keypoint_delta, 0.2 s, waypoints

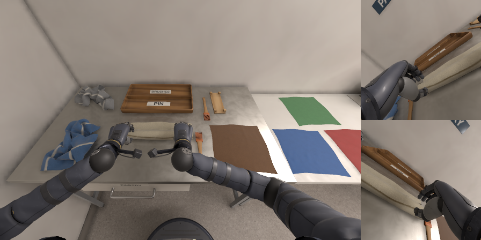R -6 533 380, 0 88 47, 1 -47 88, 26, tips 15 26 124, 21 68 125, 4 67 125, -12 67 122, -28 70 109. L -230 534 377, 0 88 47, 1 47 -88, 26, tips 15 -26 124, 21 -67 126, 4 -68 125, -13 -68 122, -28 -70 109. Base. Head 0 49. Camera 1477, 0 75 66, 100 0 0

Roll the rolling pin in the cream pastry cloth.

R501499500499503495499499504t500500500r499500500l501500500 L500500500500502495500498503t527485496i502475499m500484503r499494501l500497500 B500500500 E498500
